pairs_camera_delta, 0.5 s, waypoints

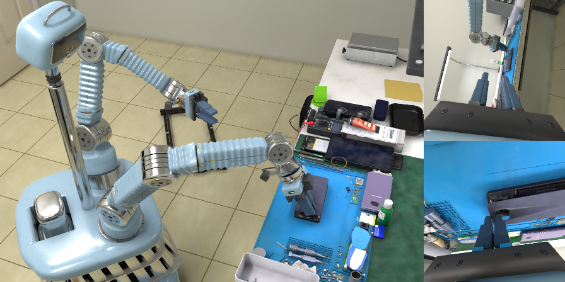R 278 193 1339, 46 78 42, 33 -59 74, 9. L 2 -81 1572, 64 46 -61, 2 79 62, 26. Camera 1040, -3 -78 -63

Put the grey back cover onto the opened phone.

R: position x=+0 y=+10 z=+7 rotation rx=-1.1 ry=+0.5 rz=+0.4 grip=-2 | L: rotation rx=-0.1 ry=-0.1 rz=-0.1
